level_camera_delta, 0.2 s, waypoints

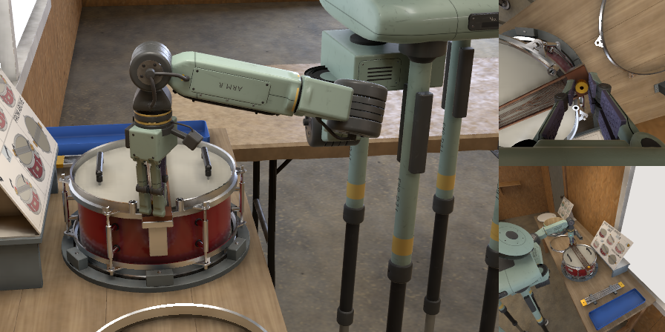R -157 651 1298, 0 100 0, -32 0 -95, 23. Base. Camera 1658, 0 41 91, 100 -1 0

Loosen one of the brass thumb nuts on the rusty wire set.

R501499499500496500512
